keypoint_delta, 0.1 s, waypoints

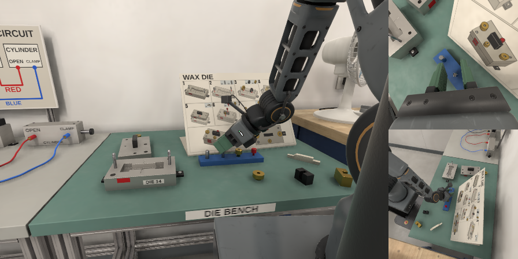R 84 217 542, -67 68 30, 41 0 91, 31. Base. Camera 276, 0 30 95, 100 1 0

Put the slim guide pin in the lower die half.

R500509500500500501499499501 B500500500
